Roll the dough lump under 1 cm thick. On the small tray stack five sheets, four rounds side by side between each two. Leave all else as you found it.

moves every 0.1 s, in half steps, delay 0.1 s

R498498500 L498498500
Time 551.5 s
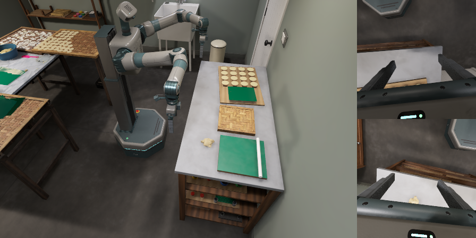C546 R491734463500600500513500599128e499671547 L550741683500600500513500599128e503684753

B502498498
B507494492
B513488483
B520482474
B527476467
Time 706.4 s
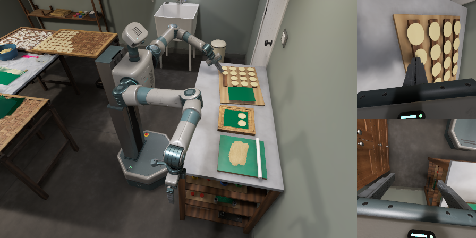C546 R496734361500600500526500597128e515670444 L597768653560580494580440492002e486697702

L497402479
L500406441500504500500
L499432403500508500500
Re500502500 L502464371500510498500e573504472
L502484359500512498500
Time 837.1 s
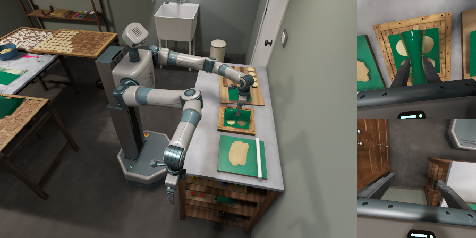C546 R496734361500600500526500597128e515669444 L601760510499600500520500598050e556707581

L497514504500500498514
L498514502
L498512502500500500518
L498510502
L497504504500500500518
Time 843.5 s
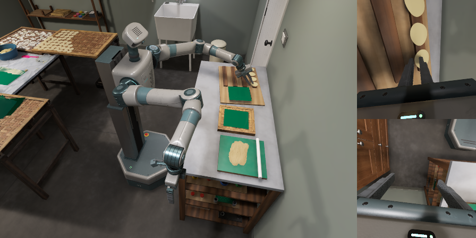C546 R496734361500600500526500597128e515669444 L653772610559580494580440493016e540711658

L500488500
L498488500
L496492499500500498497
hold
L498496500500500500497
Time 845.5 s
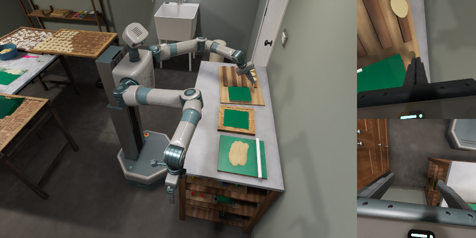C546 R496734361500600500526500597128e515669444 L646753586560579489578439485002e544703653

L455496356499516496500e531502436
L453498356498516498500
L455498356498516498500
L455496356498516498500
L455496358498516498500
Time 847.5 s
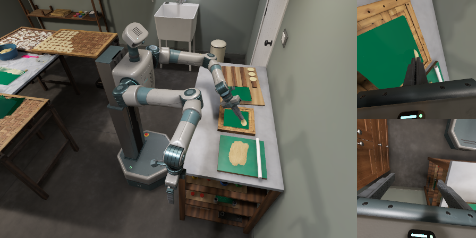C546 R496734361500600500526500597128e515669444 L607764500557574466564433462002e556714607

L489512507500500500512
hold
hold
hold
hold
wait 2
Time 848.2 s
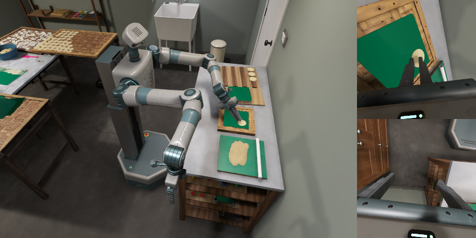C546 R496734361500600500526500597128e515669444 L605768501557575466564433462014e556716609

hold
L499498504
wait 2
L493482507
L488466514
L490448541500498500500
L500442575500494500500
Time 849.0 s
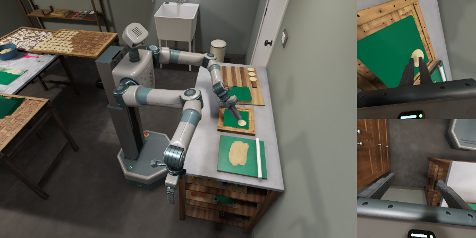C546 R496734361500600500526500597128e515669444 L604765503557575466564433462014e556715610

L521454612500490502500
L539476639502486502500
L553492655502484502500e474486613
L558500660501484504500e468488613
L558500662501484504500e465486608
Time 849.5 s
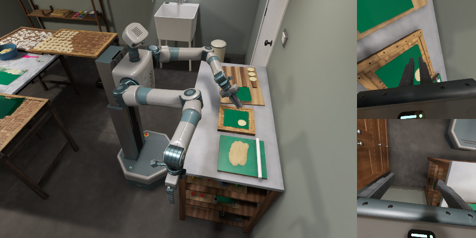C546 R496734361500600500526500597128e515669444 L612759531559576472568435468014e552710632

L558500662501484504500e462488602
L558500662502484502500e458490597
L558500662502484502500e457490589
L558502660502484502500e459490579
L558502660502484502500
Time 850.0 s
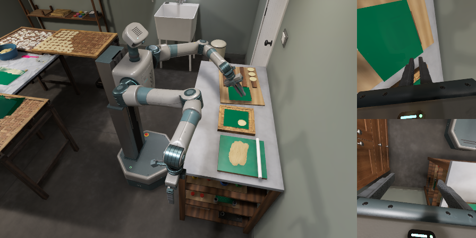C546 R496734361500600500526500597128e515669444 L623759561560577479573436474014e545708650

L558500662502484502500
L558500662500484502500
L556500661502482502500
L558500660502482502500
L558500660502484502500e478492529
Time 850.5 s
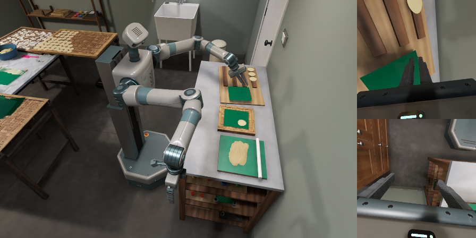C546 R496734361500600500526500597128e515669444 L636760594560579486577438483014e537706664

L557502657502484502503e483488524
L556508651502484502500
L552516634502486502500
L543524595500490500500
L529532553
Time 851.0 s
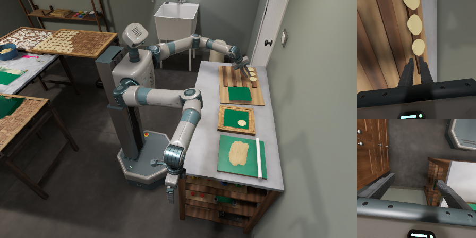C546 R496734361500600500526500597128e515670444 L648762625559580493580440491017e532704669

L515524520
hold
hold
hold
hold
hold
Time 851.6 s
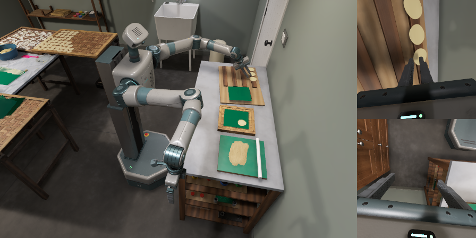C546 R496734361500600500526500597128e515670444 L652766629560580494579440492017e533707669

L496498497
L497496495
hold
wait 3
L500514498
L503528496
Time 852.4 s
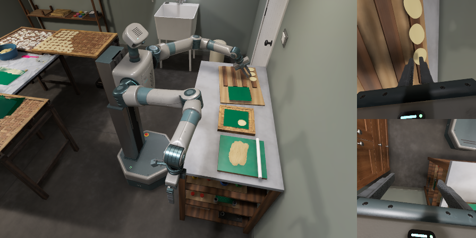C546 R496734361500600500526500597128e515670444 L651766629560580494579440492017e533707668

L502534498
L504526499
L506514499
L508506497
L513502496
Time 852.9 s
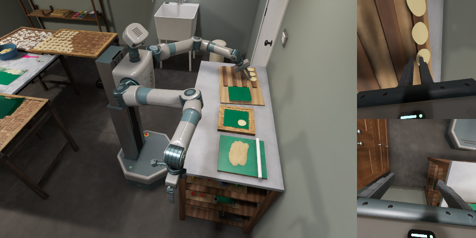C546 R496734361500600500526500597128e515670444 L653772629560580494579440492017e534709667

L515500496502500500496
L512496498
L508494499500500500497
L500488500
L496486499500498500497
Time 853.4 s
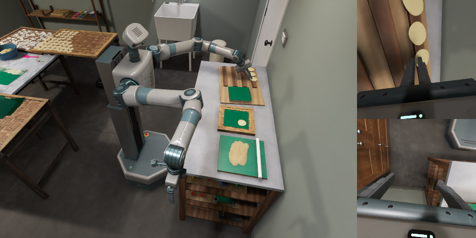C546 R497734361500600500526500597128e515670444 L656772628560580494580440492010e536709664

hold
L498494500500500500497
L498496498
hold
hold
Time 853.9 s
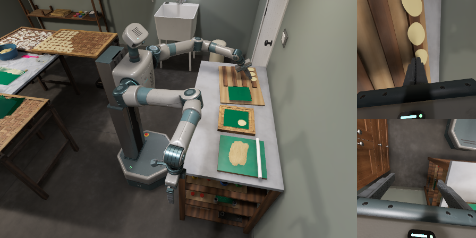C546 R496734361500600500526500597128e515670444 L655771628559580494580440492002e536709664

hold
L498480500500500500506
L498458498
L495422491
L491398479e509458495
L482406443500506498500e511462491
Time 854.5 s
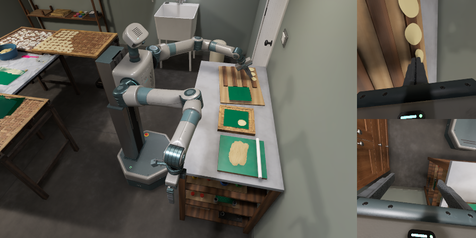C546 R496734361500600500526500597128e515670444 L655763628560580494580440492002e536705665

L471432405500510498500e510474487
L463466376501514496500e515492480
L461484361498516498500e520502471
L457494357498516498500e523504467
L457496357498516498500e528502459
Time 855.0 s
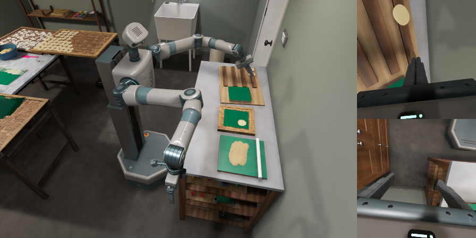C546 R496734361500600500526500597128e515669444 L649753606560579489578439486002e539702662

L455498356498516498500
L458496355498516498500
L458496355498516498500
L457498357499516496500
L457498357499516496500
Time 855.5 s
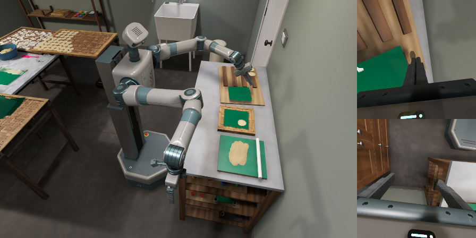C546 R496734361500600500526500597128e515669444 L641753577560578482575437478002e545703652

L455498356499516496500e534508430
L455496356498516498500e535502424
L457496359498516498500
L455496356498516498500
L455498356499516496500
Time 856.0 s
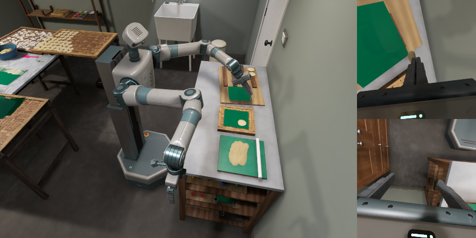C546 R496734361500600500526500597128e515669444 L633752550560576475571436471002e550704640

L457496357499516496500
L457500361499516496500
L455512377498514498500e518512416
L451530400498512498500e511520435
L444542450
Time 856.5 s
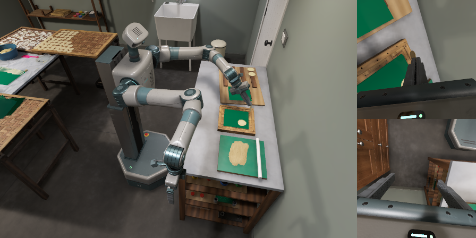C546 R496734361500600500526500597128e515669444 L623754518558575468565434463002e556706619

L438548495
L440548524
L445548533
L456544528
L465538519
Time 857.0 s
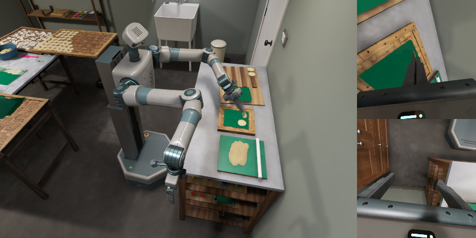C546 R496734361500600500526500597128e515669444 L612764517558574466564433462002e554713624

L478526513
L489512507500500500512
hold
hold
L498498502
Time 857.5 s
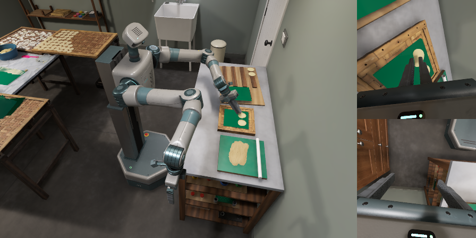C546 R496734361500600500526500597128e515669444 L608768519558574466564433462014e553715626

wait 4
L497498504
hold
hold
L500498502
hold
hold
hold
L491482505
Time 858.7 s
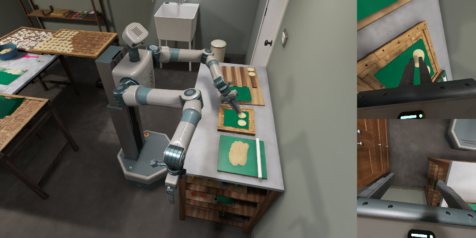C546 R496734361500600500526500597128e515669444 L609768520558574466564433462014e553715626

L488466512
L490448541500498500500
L500444575502494502500
L519456612502490502500e478464582
L537476638502488502500
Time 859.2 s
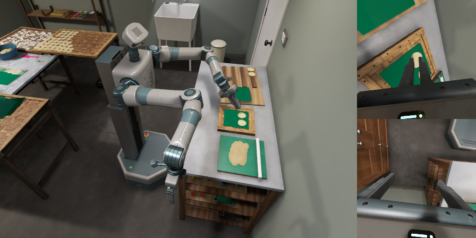C546 R496734361500600500526500597128e515669444 L608760527558575467565433463014e552712631

L551492655502486502500
L556498661499484504500
L556500661501484504500
L556502661502484502500
L556500659502484502500e453484578
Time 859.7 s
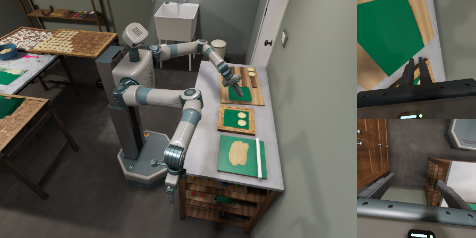C546 R496734361500600500526500597128e515669444 L619759559559576474570435470014e544708652

L556502661502484502500
L556500661502484502500
L554500661502484502500
L554500661502482502500
L556500661502482502500
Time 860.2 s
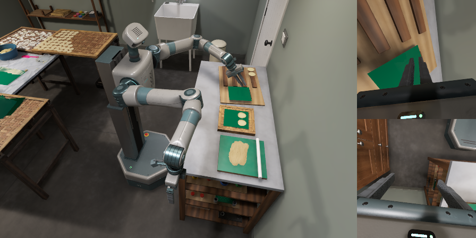C546 R496734361500600500526500597128e515669444 L632760595560578482575437478014e533705669

L556500661502482502500e476490529
L556500659502484502500
L555500659502484502500
L555500657502484502503
L554508651502484502500
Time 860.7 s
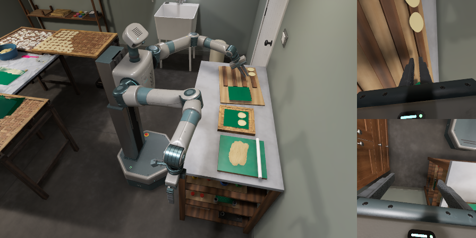C546 R496734361500600500526500597128e515670444 L645760629560579490578439487014e528703674

L550516634502486502500
L539526594502490500500
L529530553
L515522520
L505512505
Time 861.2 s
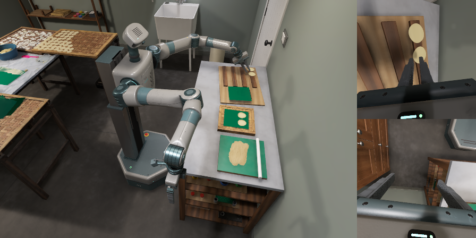C546 R496734361500600500526500597128e515670444 L653766647560580494580440492017e530706672

L500502500500498500500
L498498498
hold
hold
hold
hold
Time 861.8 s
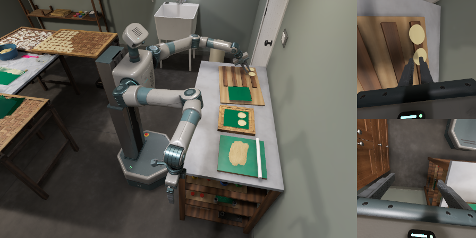C546 R496734361500600500526500597128e515670444 L654766648559580494580440492017e530706672

L497496495
hold
hold
L496496497
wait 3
L500512500e505502491
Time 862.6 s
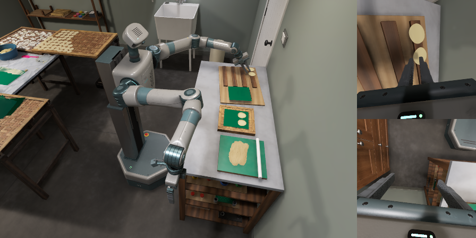C546 R496734361500600500526500597128e515670444 L653766647559580494580440492017e530706672

L502526500e512506486
L502532498
L502526498
L504516499
L508508499
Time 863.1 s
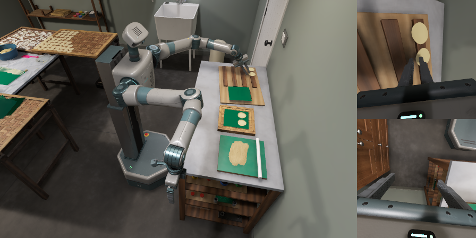C546 R496734361500600500526500597128e515669444 L654772647559580494580440492017e531707670

L513500496
L515498496500500500496
L513496496
L506492499500500498497
L500488500
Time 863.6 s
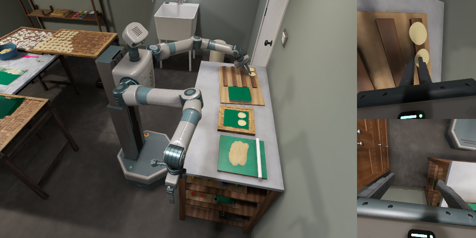C546 R496734361500600500526500597128e515669444 L657772647559580494580440492010e533708668

L498486500500500498497
L496488499500500500500
L496492499500500500497
L498496498
hold
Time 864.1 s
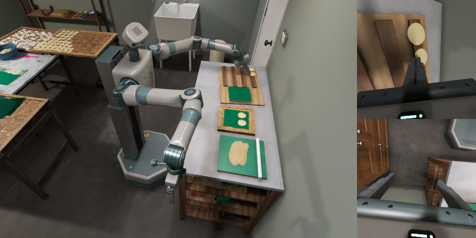C546 R496734361500600500526500597128e515669444 L657771647560580494580440492002e533708668

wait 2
L496482499500500500506
L496462497
L495426495
L490402484
L478404453500504500500
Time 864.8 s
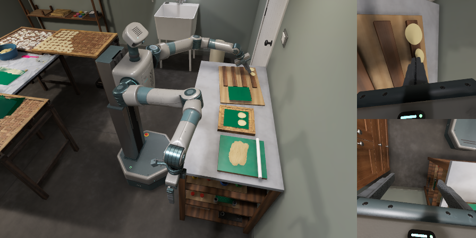C546 R496734361500600500526500597128e515669444 L657766647560580494580440492002e533706668

L465428416500508500500e499472504
L457460387500510498500e500484502
L451480372500510498500e505492497
L448494368498512498500e507496493
L446496367498512498500e510500489
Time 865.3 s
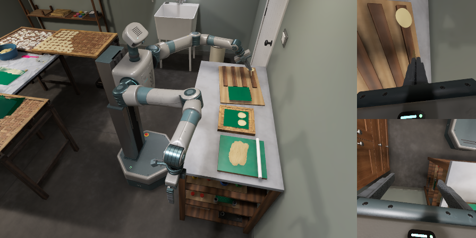C546 R496734361500600500526500597128e515669444 L651753630560579492579439489002e532700670

L446496367498512498500
L446498365498512498500
L448496366498512500500
L448498366498512500500
L448498368498512498500
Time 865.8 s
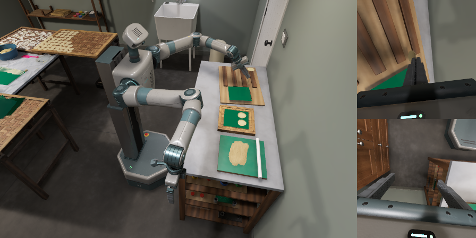C546 R496734361500600500526500597128e515670444 L639752600561578486576438482002e535701666

L446498367498512498500
L446496367500512498500e535502448
L446496367500512498500e539502441
L446496367500512498500e539504437
L446500367498512498500e540508431
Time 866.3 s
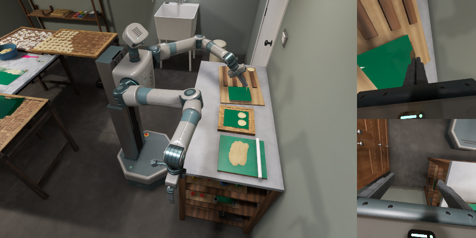C546 R496734361500600500526500597128e515669444 L629752572560577481574437476002e542702656

L448498368498512498500e541506425
L448498368498512498500
L448496368498512498500
L446496369498512498500
L446498369498512498500
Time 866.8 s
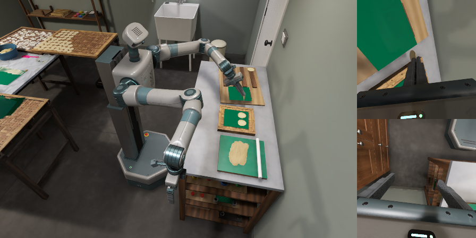C546 R496734361500600500526500597128e515669444 L619752548560576475571435471002e549703644

L446498369498512498500
L446498367498510498500e531502395
L448496368498510498500
L448496369500512498500
L447500373500512498500
